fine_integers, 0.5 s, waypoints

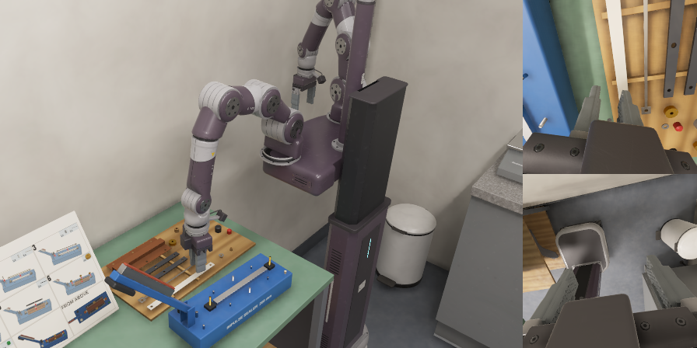R 303 -278 253, 0 0 -100, 0 -100 0, 94. L 68 547 81, 0 -1 -100, 95 -32 0, 26. Base. Camera -810 1409 1127, 52 -68 -51, -77 -63 5
30327,-27823,25264,31410,3,-19,9400,6800,54652,8056,25490,18295,-68,2631,0,0,0

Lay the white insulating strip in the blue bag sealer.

30353,-27848,25251,31423,2,-16,9400,8821,51105,6775,22351,22057,-99,2631,9,1,-3
